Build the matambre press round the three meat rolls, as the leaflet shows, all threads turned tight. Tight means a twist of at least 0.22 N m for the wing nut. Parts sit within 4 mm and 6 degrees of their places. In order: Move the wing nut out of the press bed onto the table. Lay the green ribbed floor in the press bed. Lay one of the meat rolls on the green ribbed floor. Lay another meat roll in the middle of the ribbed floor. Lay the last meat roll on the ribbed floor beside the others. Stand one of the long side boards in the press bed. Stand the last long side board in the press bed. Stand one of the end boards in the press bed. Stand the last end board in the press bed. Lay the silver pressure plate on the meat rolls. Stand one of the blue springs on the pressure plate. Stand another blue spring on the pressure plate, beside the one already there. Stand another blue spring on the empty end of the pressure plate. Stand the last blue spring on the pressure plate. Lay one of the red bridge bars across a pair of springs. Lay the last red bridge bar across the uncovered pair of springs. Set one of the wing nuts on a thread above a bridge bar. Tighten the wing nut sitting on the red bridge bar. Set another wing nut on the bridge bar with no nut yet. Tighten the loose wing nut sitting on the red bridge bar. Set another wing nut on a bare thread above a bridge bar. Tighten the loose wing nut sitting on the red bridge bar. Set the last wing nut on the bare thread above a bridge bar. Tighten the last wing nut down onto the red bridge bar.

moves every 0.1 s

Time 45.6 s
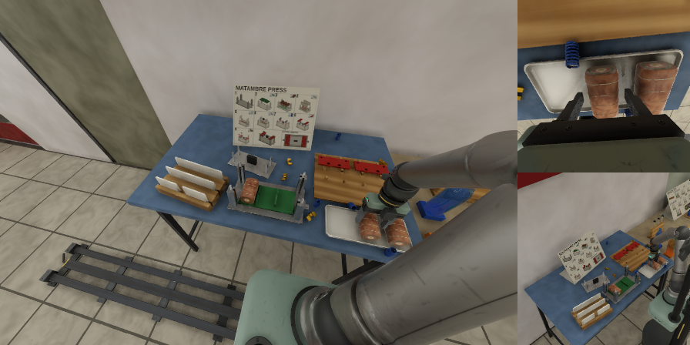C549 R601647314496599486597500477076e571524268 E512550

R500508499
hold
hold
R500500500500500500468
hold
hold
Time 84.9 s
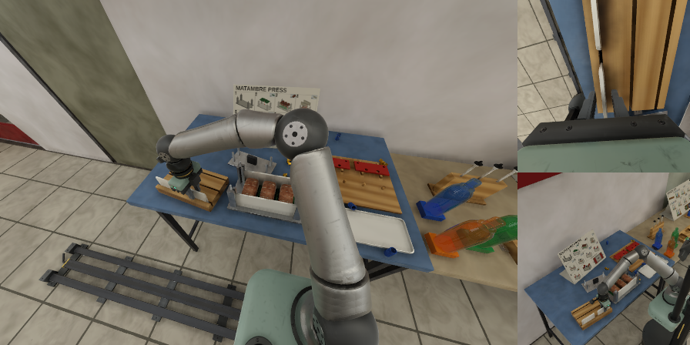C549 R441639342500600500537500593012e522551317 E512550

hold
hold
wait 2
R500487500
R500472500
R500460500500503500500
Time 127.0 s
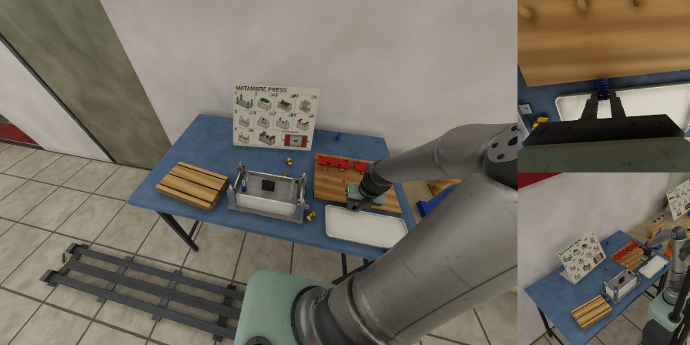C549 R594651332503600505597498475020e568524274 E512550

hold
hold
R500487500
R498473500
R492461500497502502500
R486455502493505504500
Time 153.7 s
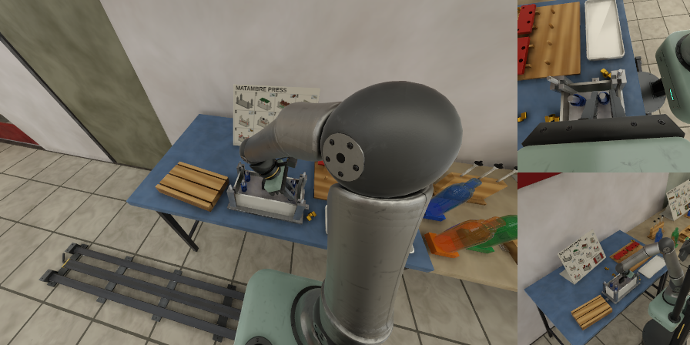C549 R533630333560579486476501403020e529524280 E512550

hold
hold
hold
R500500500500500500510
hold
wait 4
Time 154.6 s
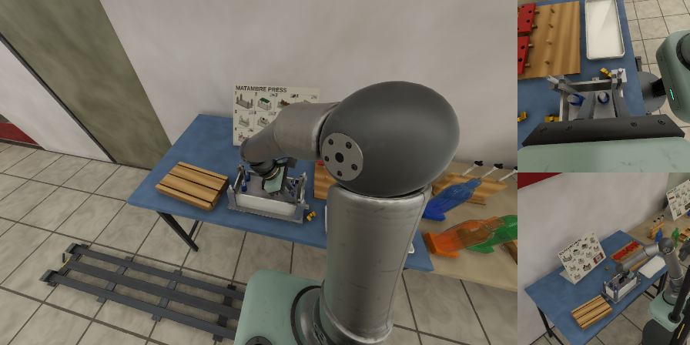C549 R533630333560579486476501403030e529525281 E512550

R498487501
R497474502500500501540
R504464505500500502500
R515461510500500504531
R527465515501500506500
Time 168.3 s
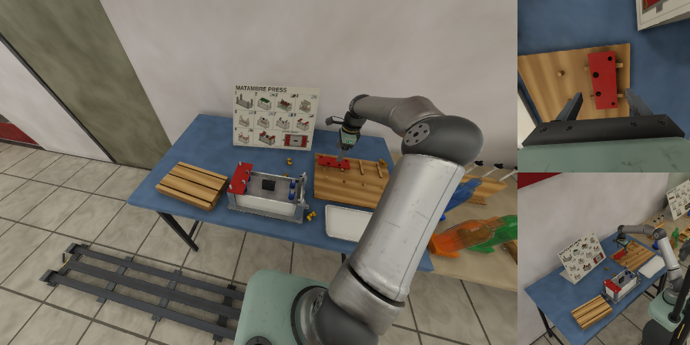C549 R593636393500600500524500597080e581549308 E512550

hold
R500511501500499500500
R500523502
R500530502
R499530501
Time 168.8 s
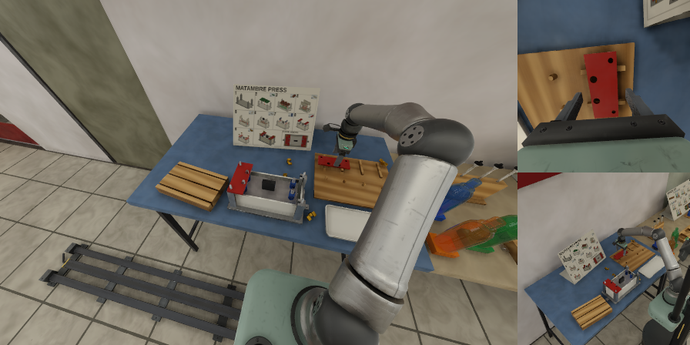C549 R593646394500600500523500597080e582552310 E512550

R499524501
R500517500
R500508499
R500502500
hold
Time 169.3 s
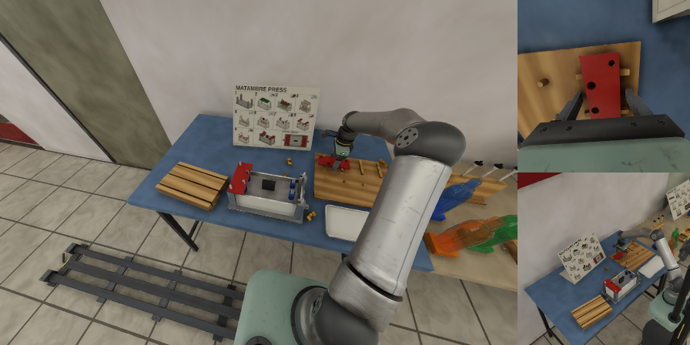C549 R593652394500600500523500597080e583555312 E512550

R500500500500500500460
R500500500500500500460
R500500500500500500460
R500500500500500500490
R500500500500500500490
R500500500500500500490
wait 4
R500487500
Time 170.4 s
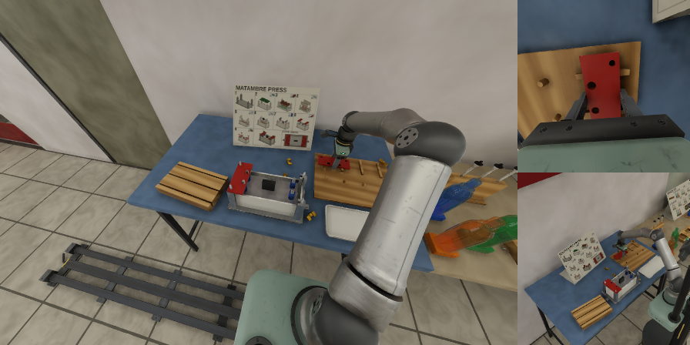C549 R593652394500600500523500597058e583555312 E512550

R499473499500501500500
R496463496500507500500
R493461493500515500500
R492459492500518500500
R491460491500519500500
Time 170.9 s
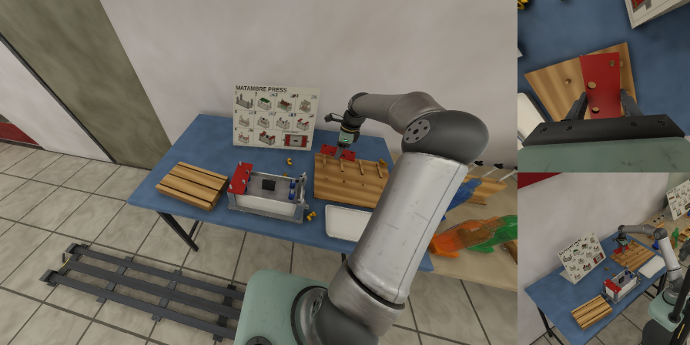C549 R590631391500600500544500590058e578546306 E512550

R489464489500519500500
R486468487499519500500
R484473484499519500500
R481479481500518500500
R478485478500518500500
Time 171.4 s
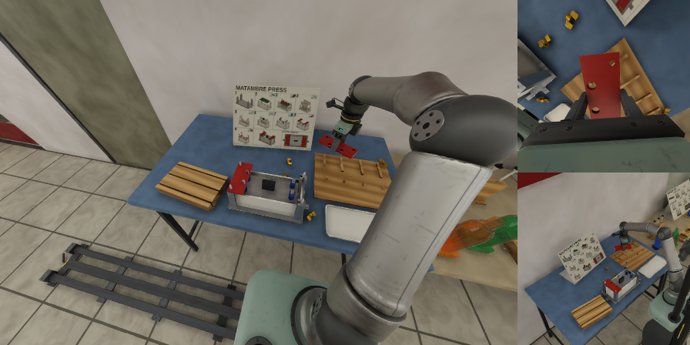C549 R581616382500600500573499568058e569535297 E512550

R475490475500519500500
R473495473500519500500
R471498471500518501500
R470500471499518501500
R470499470499519500500
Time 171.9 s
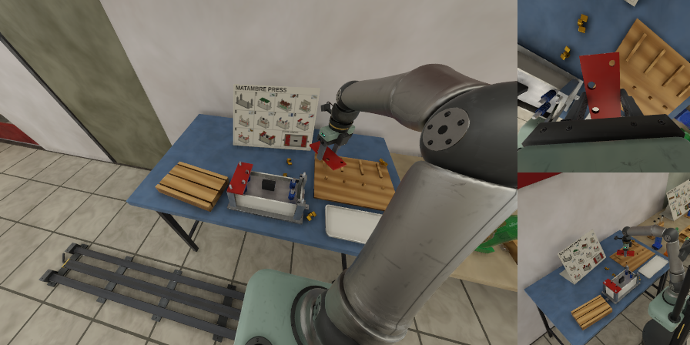C549 R565615367500600500593500538058e559526283 E512550

R470499470500519500500
R470499470500519500500
R470499470499519500500
R470499471500518500500
R470499471500518501500
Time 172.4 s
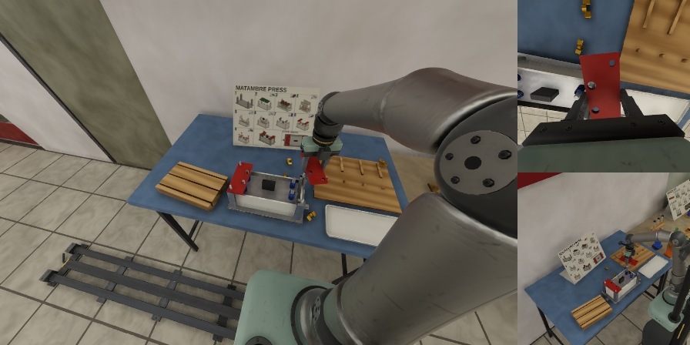C549 R549615350500600501600500502058e549520269 E512550

R471500471500519501500
R473504473499517500500
R477508477499514500500
R487511487500509500500
R495512495
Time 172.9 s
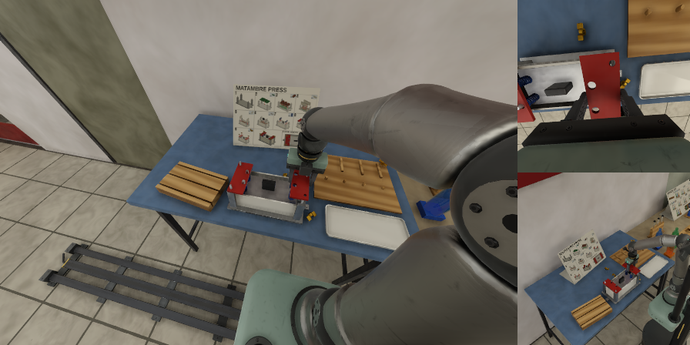C549 R537618339500600500597500477058e544518259 E512550

R499508499
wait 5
R500500500
hold
hold
hold
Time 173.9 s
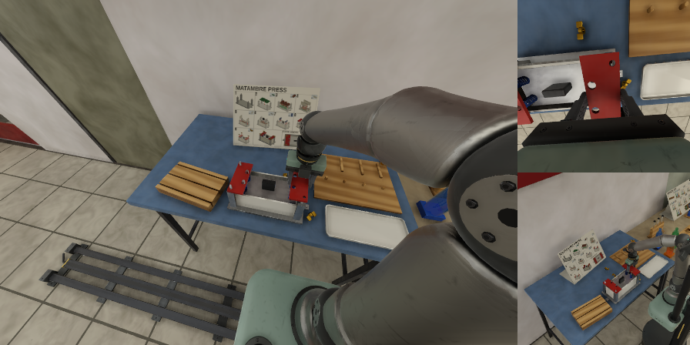C549 R537620339500600500597500477058e544518260 E512550

R500504500
R499509501
R499512501
R500513500
R500512499500500501500
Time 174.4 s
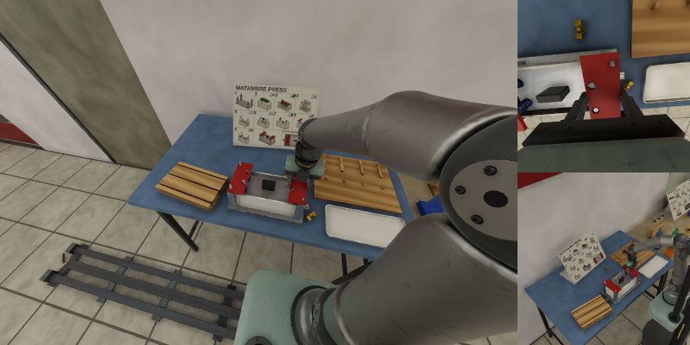C549 R537626339500600500597500477058e545519262 E512550

R500509500
R500504500
R500501500
hold
hold
R500501500500500500512
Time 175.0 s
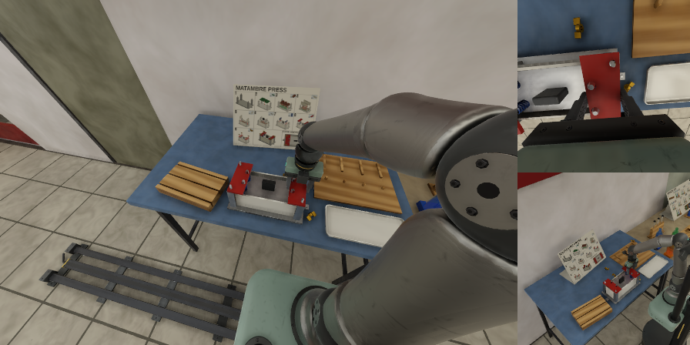C549 R537627339500600500597500477058e545519264 E512550

hold
hold
hold
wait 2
R500488500
R500477501500501500496
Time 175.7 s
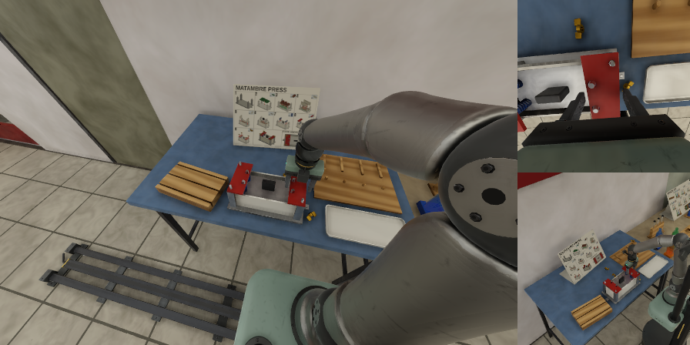C549 R537624339500600500597500477070e545519263 E512550

R499477505501505499500
R498484510501509497500
R496492515502513496500
R495498518502516496500
R495500520502517495500
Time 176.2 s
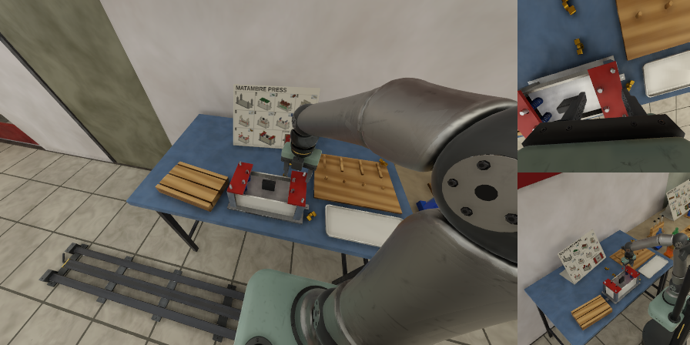C549 R535618347506600502589495455066e544519264 E512550

R496500520503517495500
R495500519503517495500
R496500519503518495500
R496500520503518495500
R495500519503517495500
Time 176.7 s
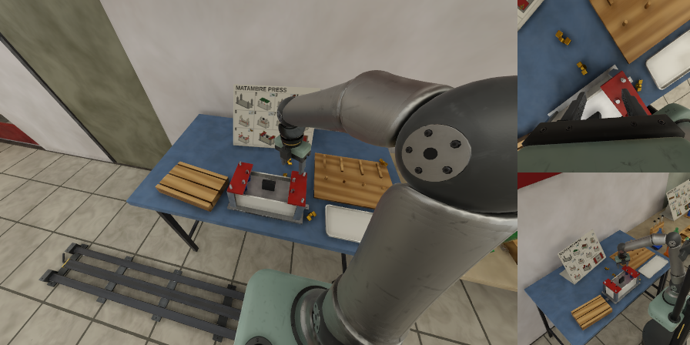C549 R533618357517598503569490428066e545522275 E512550

R495500519503517495500
R496500518503517495500
R496501518503517495500
R495502517503518495500
R496504516503518495500
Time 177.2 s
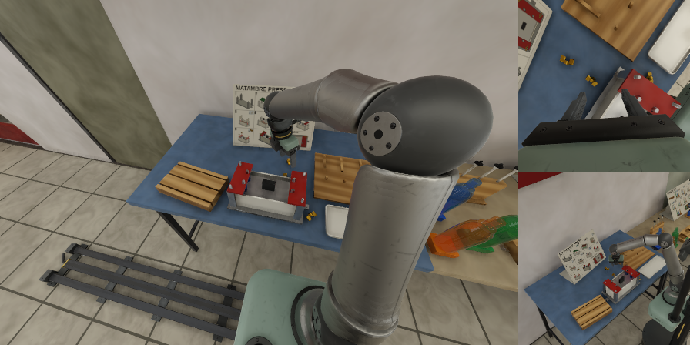C549 R531619367528596501540489409066e542526287 E512550

R497505514503517495500e496510521
R497508512503517495500
R498510510503517495500
R498512509502517495500
R499514507502517495500
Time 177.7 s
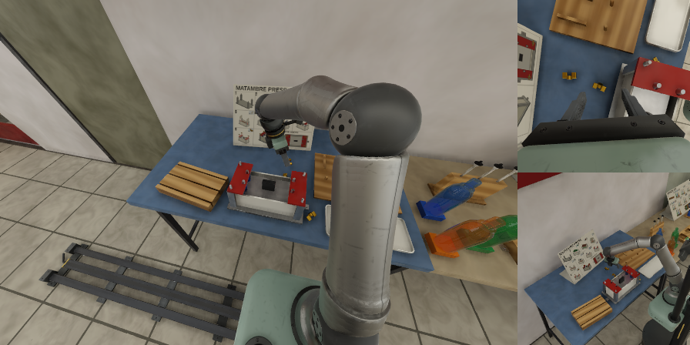C549 R529624373536593495507491401066e538532298 E512550

R499517506503517495500
R499518504503517495500
R499518503503517495500
R499519503503517495500
R500520503503516495500
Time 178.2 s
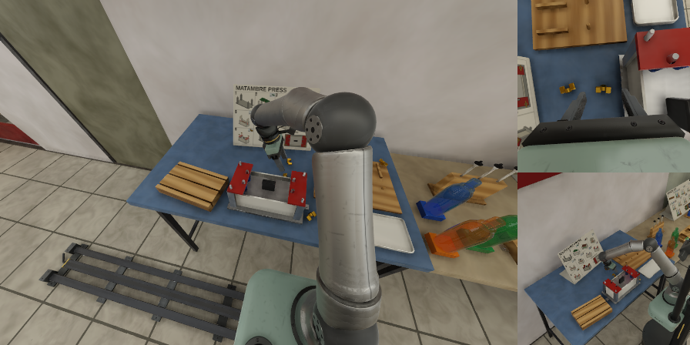C549 R529634375542590487474498404066e533539307 E512550

R501521502502513496500
R502518500501507498500
R503515499
R502508499
hold
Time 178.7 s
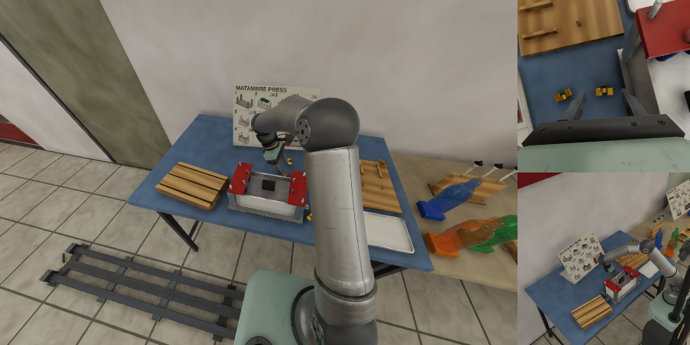C549 R530642375543589484465500406066e531543312 E512550

R500500500
hold
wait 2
R501509499500499500500
R503518499500498500500
R505522499
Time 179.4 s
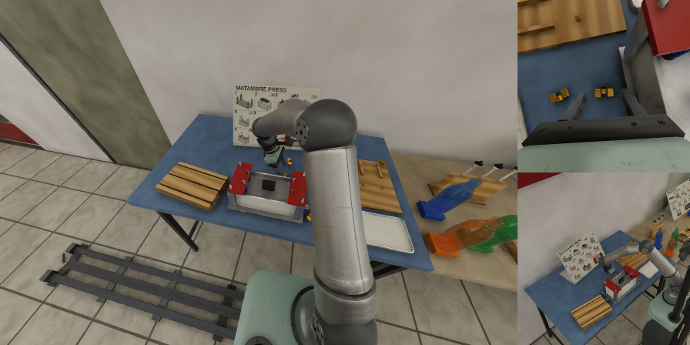C549 R531647375543589485467500406066e531544313 E512550

R505522498
R504519498e503506507
R503514499
R502507499
hold
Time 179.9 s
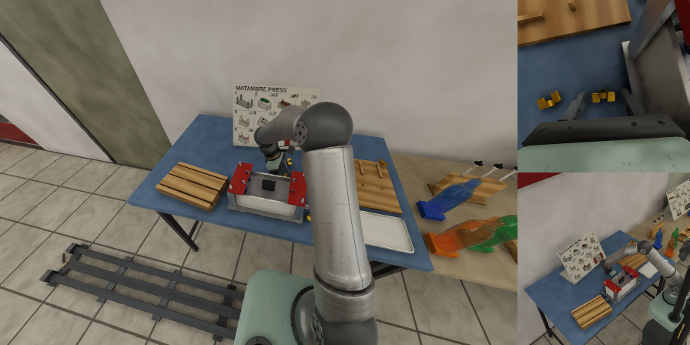C549 R533654374543589485467500406066e531547316 E512550

hold
R500500500500500500460
R500500500500500500460
R500500500500500500460
R500500500500500500490
R500500500500500500490
R500500500500500500490
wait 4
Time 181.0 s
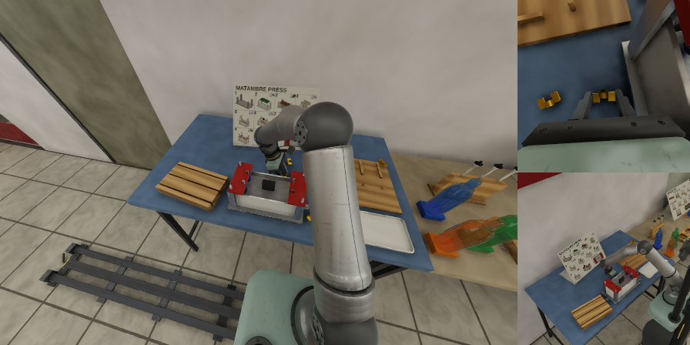C549 R532654374543589485467500406043e531547316 E512550

R498489501
R496478502500500501500
R495476502502500506500
R496479501505501510500
R497481500506501514500
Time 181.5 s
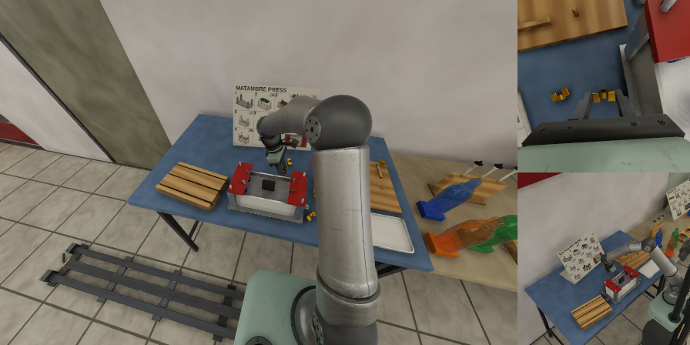C549 R530644375533594489466501406043e534541310 E512550

R497482500507501516500
R498483500507501517500
R497483499507501517500
R498482500507501517500
R498481500507501517500
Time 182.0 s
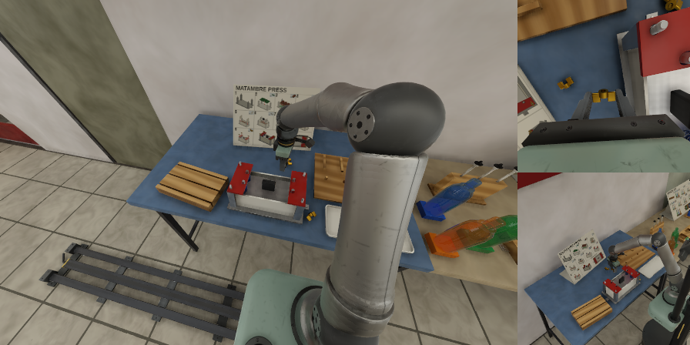C549 R529634375502600502464503407043e545532298 E512550

R498482500507501517500
R498483499507501517500
R499484498508501517500
R500484497508501517500
R501485496507501517500
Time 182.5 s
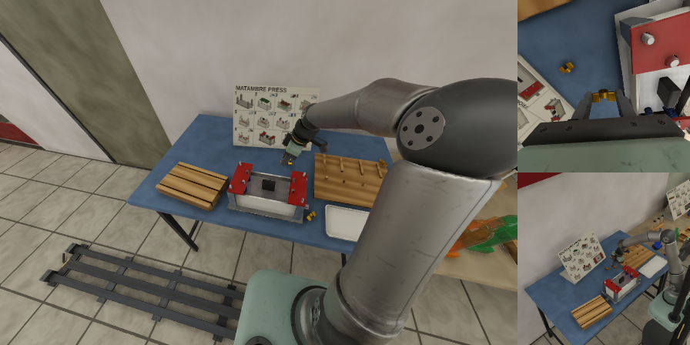C549 R529625374471594517461505408043e554526286 E512550

R502487496507501517500
R503488495507500517500e519497485
R503489494507500517500
R505490492507501517500
R505491491507501517500
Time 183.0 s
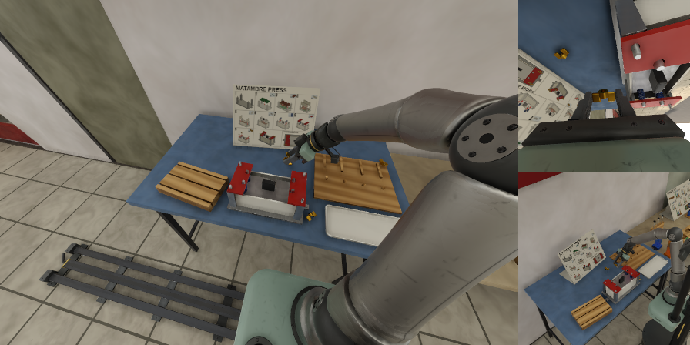C549 R531619370444577530458504409043e562524278 E512550

R506493490507501517500
R507494490507501517500
R508494489508500517500
R509495488508500517500
R510496488507501517500
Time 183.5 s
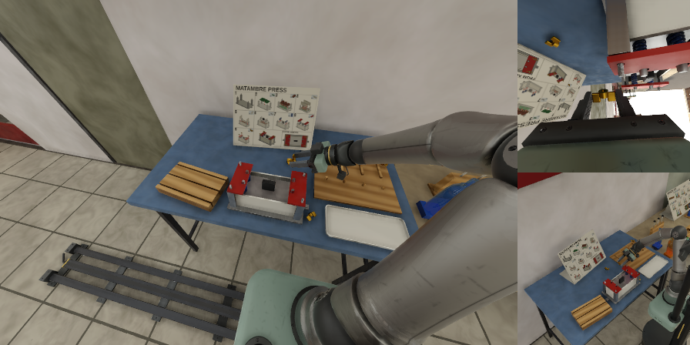C549 R535616364424551540455503411043e571525273 E512550

R510496487507501517500
R511496487507500517500
R511496487507500517500
R511496487507501517500
R511496486508501517500
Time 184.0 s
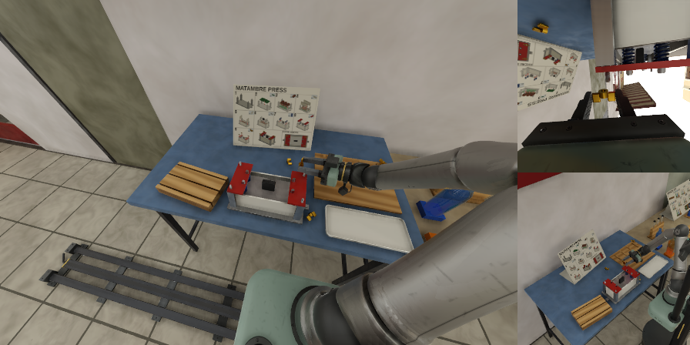C549 R541613357413518546453501412043e586531273 E512550

R511498487507500516500
R509502489506500514500e534523501
R505508494503500508500
R502511498501500503500
R499508500
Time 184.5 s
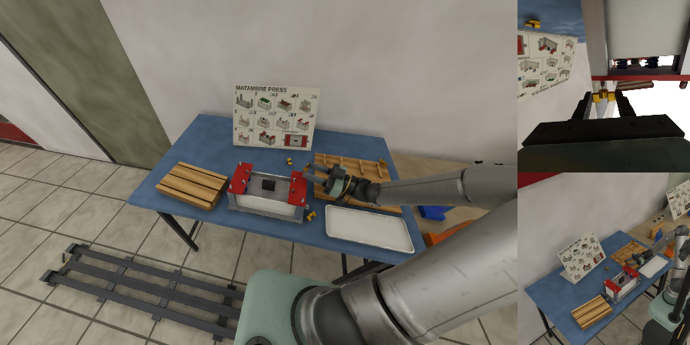C549 R544616353412500547453500412043e601541274 E512550

hold
hold
R500500500
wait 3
R500503500
R499506500
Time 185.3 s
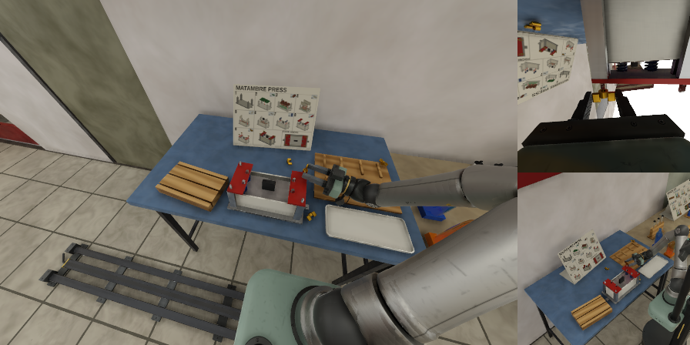C549 R544617353412500547453500412043e601542275 E512550

R499506500
R500505500
R499505500
hold
hold
R499502500
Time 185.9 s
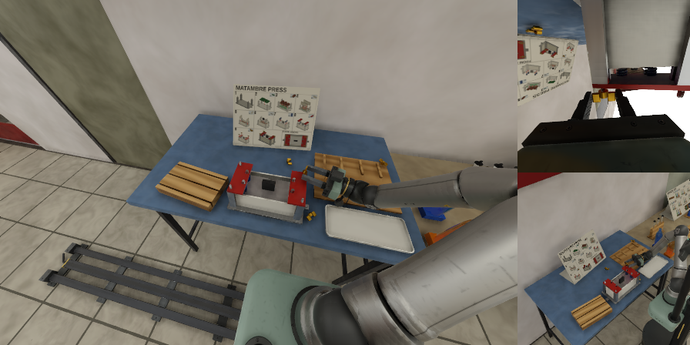C549 R544619353412500547453500412043e603543276 E512550

R500504500
R500504500
R500503500500500500511
hold
hold
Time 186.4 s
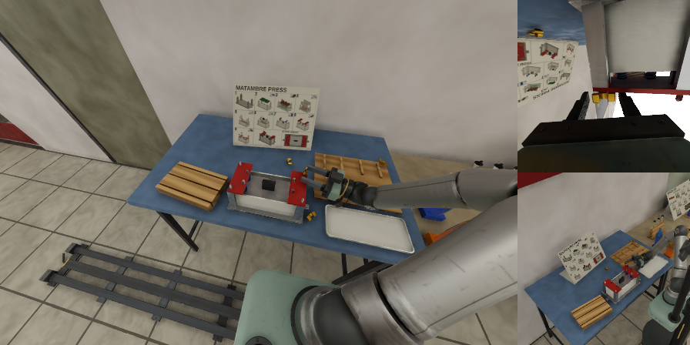C549 R544621353412500547453500412054e604545277 E512550

R500500500
R500500500500500499500
R499500501497500494500
R499500501494500490500
R499500500493500487500
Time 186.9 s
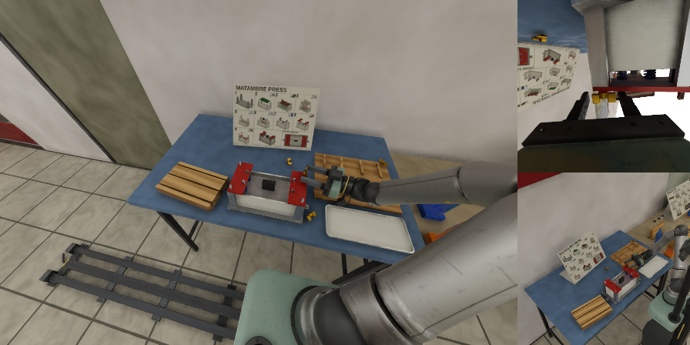C549 R544621353412512547453500412054e599540276 E512550

R499500500492500484500
R498500500492500484500
R499500500492500484500
R501500501491500484500
R500500500491500484500
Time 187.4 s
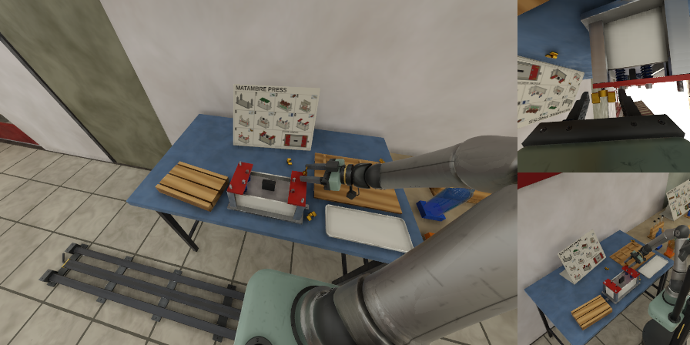C549 R543621353421545542453500412054e579527271 E512550

R500500500491500484500
R500500500492500484500
R500500500492500484500
R500500500491500484500
R500500500491500484500
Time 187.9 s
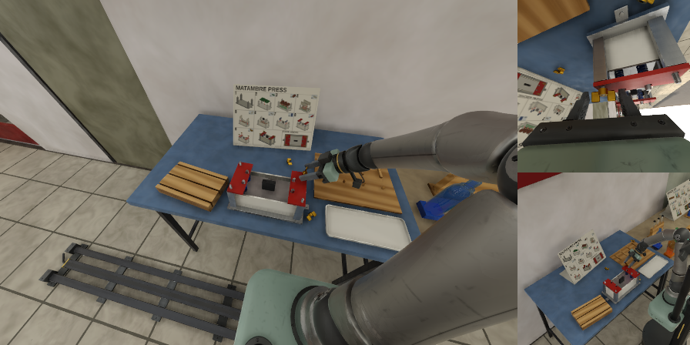C549 R543621353439573532453499412054e562521267 E512550

R501500500492500484500
R501500499492500484500
R500500499491500483500
R500500500491500483500
R501500500492500484500
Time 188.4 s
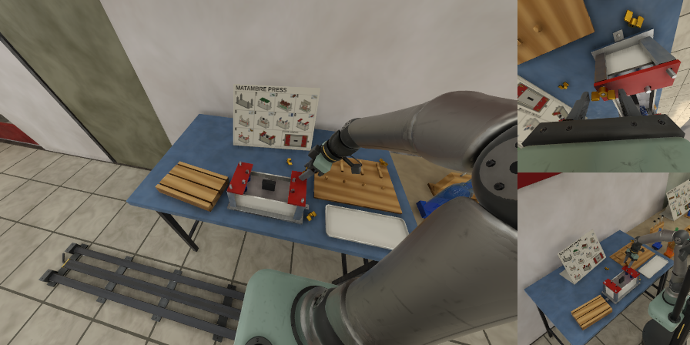C549 R544621353465592519453500412054e554520265 E512550

R501500499492500484500
R501499499491500484500
R501499500491500484500
R501499500492500485500
R501499500493500487500
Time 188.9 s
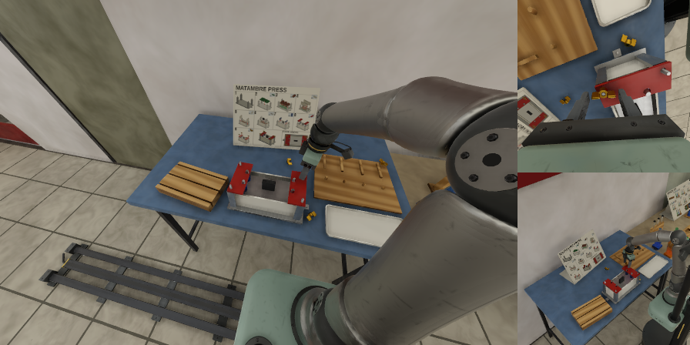C549 R544620353493600503453500412054e552520269 E512550

R501499500495500490500
hold
hold
hold
R508500496500499500500
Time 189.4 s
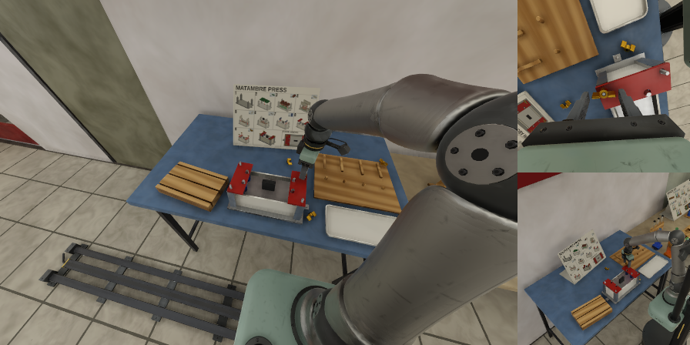C549 R545620352500600500453500412054e552521272 E512550

R514500494500497500500
R513500500
R505500509
R492500513
R480500514
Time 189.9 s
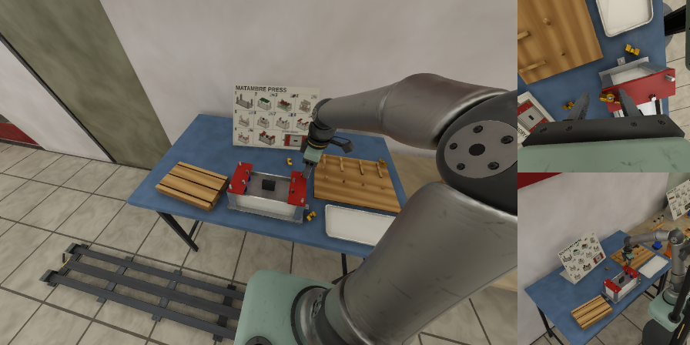C549 R546620355500600500455500411054e553522273 E512550

R480500519500500500497
R489500521e509507521
R503500519
R513500516
R521500507
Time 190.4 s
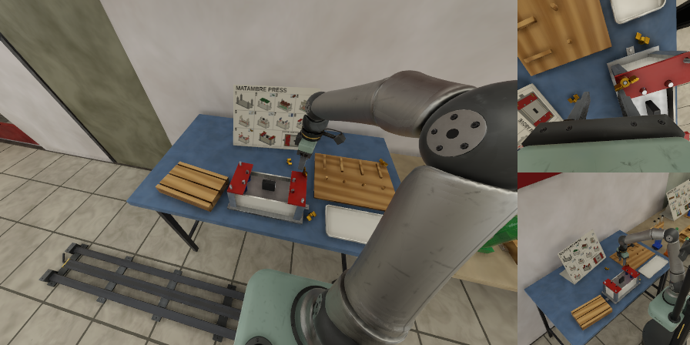C549 R546620364499600500455499411051e557525282 E512550

R525500497
R522500487
R516500481
R503500479
R492500482
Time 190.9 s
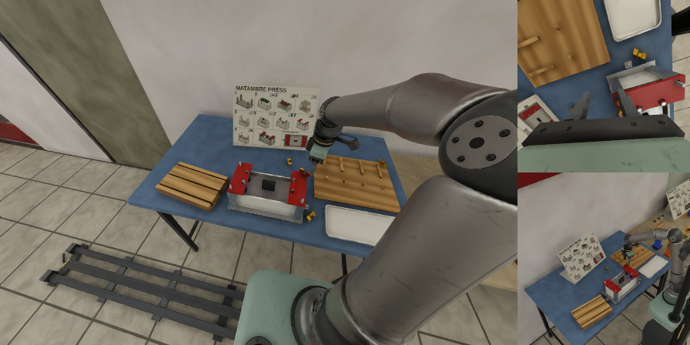C549 R553620357499600500455500411050e557523276 E512550

R482500489
R477499497
R476500507
R479500516
R490500520
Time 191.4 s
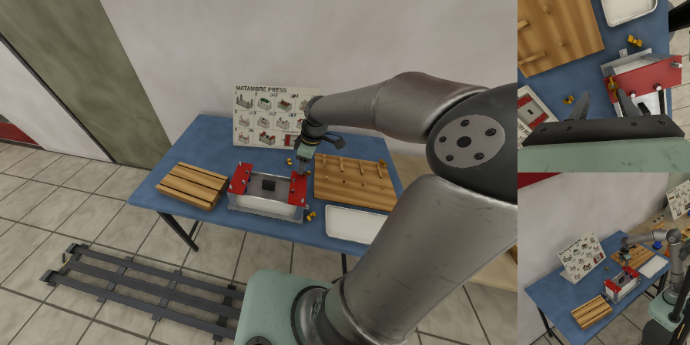C549 R543620359500600500455500411051e555523277 E512550

R502500520
R513500515
R521500508
R524500496
R522500488e504496487
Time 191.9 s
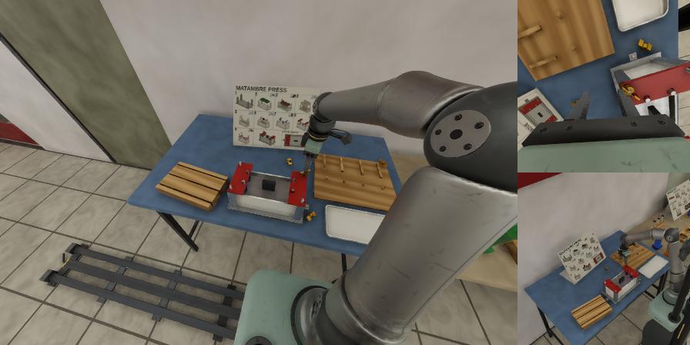C549 R551620363499600500455500411051e558525281 E512550

R514500481e500494483
R505500478
R491500482
R483500488
R477500498
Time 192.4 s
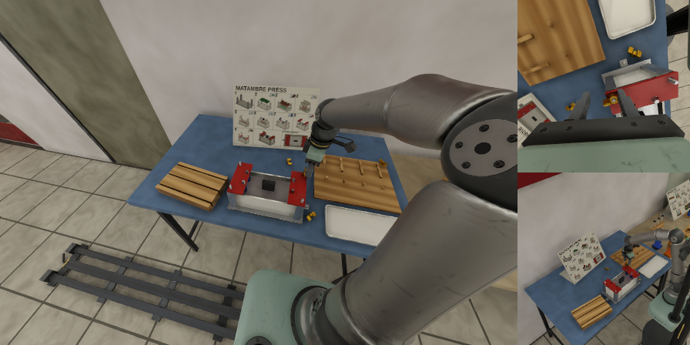C549 R549620355500600500455500411050e555522274 E512550

R476500507
R480500516
R490500520
R503500519
R513500516
